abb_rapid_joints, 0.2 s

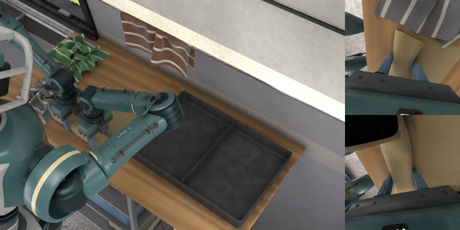R joints 96 13 -115 111 87 -66 7, 343 -10 18, 0 0 -100, 100 -1 0, 49. L joints 102 31 -123 122 84 -62 -1, 347 110 19, 1 0 -100, 100 -1 1, 49. Torso joints 380. Base. Camera -255 -763 1290, 51 38 -78, 60 -80 0
T_ROB_R: MoveAbsJ [96.4,13.3,-115.3,110.7,87.5,-65.6,7.4], vmax, fine, tool0;
T_ROB_R: g_MoveTo 49.2;
T_ROB_L: MoveAbsJ [101.9,30.7,-123.2,121.6,83.9,-61.7,-0.9], vmax, fine, tool0;
T_ROB_L: g_MoveTo 49.4;
Set_torso [380.0];
Set_base [0.0,0.0,0.0];

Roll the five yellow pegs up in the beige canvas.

T_ROB_R: MoveAbsJ [96.4,13.2,-115.3,111.6,87.0,-65.5,8.5], vmax, fine, tool0;
T_ROB_R: g_MoveTo 43.2;
T_ROB_L: MoveAbsJ [101.9,30.9,-123.3,122.5,83.4,-61.7,-0.1], vmax, fine, tool0;
T_ROB_L: g_MoveTo 43.3;
Set_base [-0.1,-0.1,0.0];
